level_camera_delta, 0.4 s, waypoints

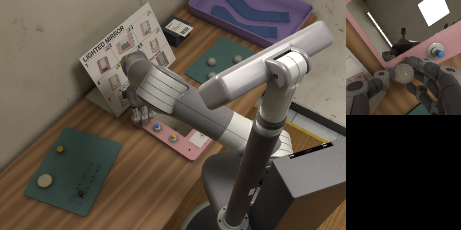R -132 1206 876, 0 100 0, 31 0 -95, 35, tips 0 -28 175, 30 17 176, 0 30 179, -30 16 176. Base. Camera 1270, 0 81 58, 100 0 0

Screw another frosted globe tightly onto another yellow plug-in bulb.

R501500499500500500506t500496500i500503500m500503500r500503500 B500500500
